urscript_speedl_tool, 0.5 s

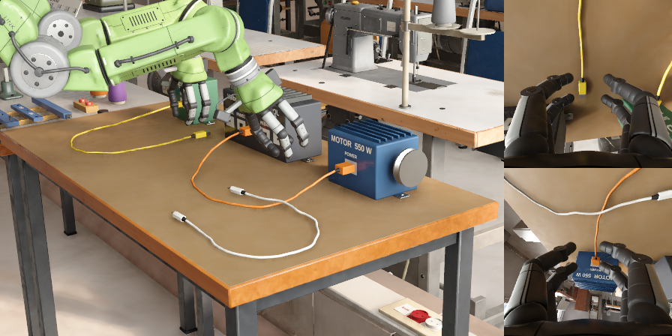R 50 449 1486, 47 88 9, -46 16 87, 34, tips 18 -25 146, 18 25 146, -18 26 147, -18 -25 147. L -172 511 1975, -7 99 12, -54 -14 83, 44, tips 19 30 147, 18 -30 147, -18 -30 147, -18 30 147. Base. Camera 573, -1 31 95, 100 3 0

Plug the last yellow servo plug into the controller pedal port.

speedl(in_tool([0.000, 0.000, -0.001, 0.00, 0.00, 0.00]), a=5) # right
rq_move(188) # right
set_thumb([0.000, 0.000, 0.000]) # right
set_index([0.000, 0.000, 0.000]) # right
set_middle([0.000, 0.000, 0.000]) # right
set_ring([0.000, 0.000, 0.000]) # right
speedl(in_tool([0.001, -0.008, 0.017, 0.00, 0.01, 0.00]), a=5) # left
rq_move(167) # left
set_thumb([0.000, 0.000, 0.000]) # left
set_index([0.000, 0.000, 0.000]) # left
set_middle([0.000, 0.000, 0.000]) # left
set_ring([0.000, 0.000, 0.000]) # left
set_base([0.000, 0.000, 0.000])
